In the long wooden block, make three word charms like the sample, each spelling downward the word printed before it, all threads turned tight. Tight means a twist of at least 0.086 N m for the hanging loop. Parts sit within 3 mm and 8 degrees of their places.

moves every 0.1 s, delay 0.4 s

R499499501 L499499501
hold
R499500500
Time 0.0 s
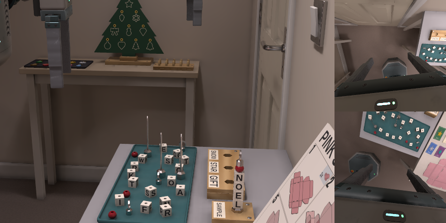C517 R444556495500600500508500400128e384497436 L521540612500600500508500400128e462484673

hold
R500501499501501500500 L498499501
R501503499502501499500e499511498
R502505499503501499500e499516497
R503506499504501499500e500517498
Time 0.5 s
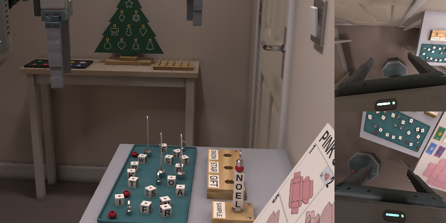C517 R444557495500600500508500400128e384496436 L521540612500600500508500400128e462484673

R505507499504501500500e500519496
R506508499504501500500e503522497
R507509500505501500500e505526498
R508511502505500500500e507529498
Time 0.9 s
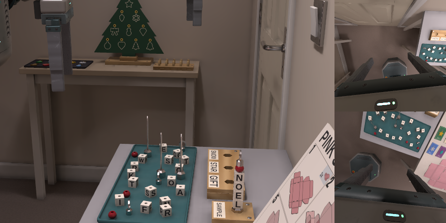C517 R445558495500600503507502400128e384500436 L520540612500600500508500400128e462484673

R510512504505499500500e510531499
R511513506505499500500
R513514509505498500500e517535502 Le501502497
R515514511505497500500e520536503
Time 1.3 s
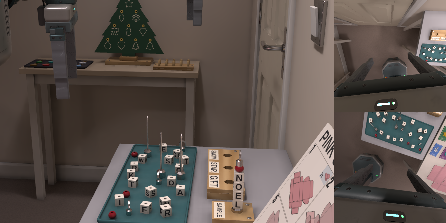C517 R448561495500600508506508401128e384507435 L520540612500600500508500400128e462484673

R518513514505496500500e525535505
R521512518505495500500e531536508
R522511520504494500500e534531510
R523510522503493500500e535527511
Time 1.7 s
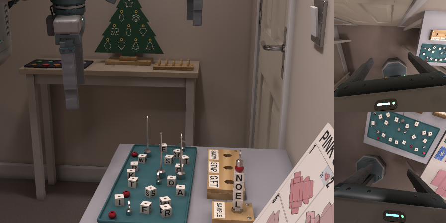C517 R452565496500599514507514401128e387516434 L520540612500600500508500400128e462484673

R523508524502492499500e538523514
R524506526501491499500e542518517
R524504527500491499500e541514517
R525502527499491499500e543508519
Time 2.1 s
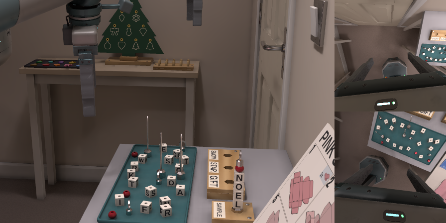C517 R459570502499598520513520403128e396527436 L521540612500600500508500400128e462484673

R524499527498491499500e543503520
R524497526497490498500e542501521
R523495525496491498500e541497522
R521494524495491498500e539493522
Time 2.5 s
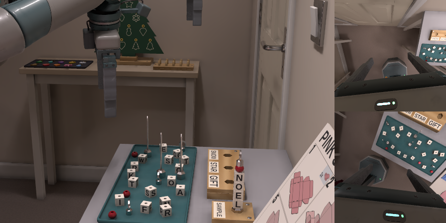C517 R467572510497598520523521405128e408533441 L520540612500600500508500400128e462484673

R520492523494491498500e537488521
R519491521494492497500e534487521
R518490519494492497500e530486519
R516490516494493497500e527486519
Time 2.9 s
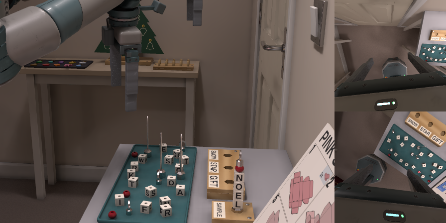C517 R476572518496599517533517407128e422534447 L521540612500600500508500400128e462484673

R514490514494494498500e524485517
R512490512494495498500e522486517
R510491510495496498500e517487513
R508492509496497498500e515489513
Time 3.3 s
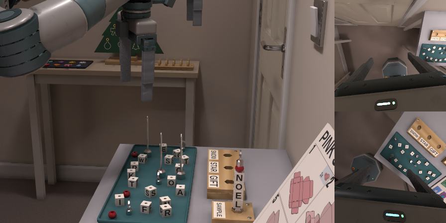C517 R482569524497599510542510410128e433530454 L521540612500600500508500400128e462484673

R506494507497497498500e511492510
R504495505497498499500e509494508
hold
hold
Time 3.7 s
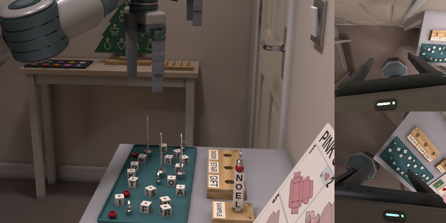C517 R487567528499600503548503412128e441525459 L521540612500600500508500400128e462484673

hold
R499498501
hold
hold
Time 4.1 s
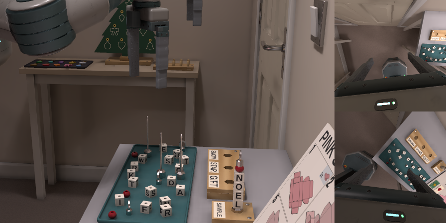C517 R488565529500600500550500413128e443522462 L520540612500600500508500400128e462484673

hold
hold
hold
R498498502
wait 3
R498508501500500500460e499499499
R498519501500500500460e496499496
R498535501500500500460e495506496
